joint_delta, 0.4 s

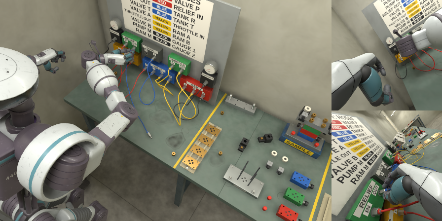R joints 73 -11 -72 66 -33 -107 173, 831 201 1012, 97 1 -23, 0 -100 -5, 0, tips 21 50 152, 35 79 155, 9 63 152. L joints -3 34 33 137 43 -60 7, 518 459 1005, 43 0 -90, -90 0 -43, 19, tips 24 -30 133, 25 -86 135, 9 -55 92. Torso joints 500. Base. Camera -65 -650 2067, 50 32 -80, 56 -83 2

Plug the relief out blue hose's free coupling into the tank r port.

R501499501499501501499508t499495500i500506500m501506501 L500500500500500500500499t500500500i500500500m500500499 B500500500
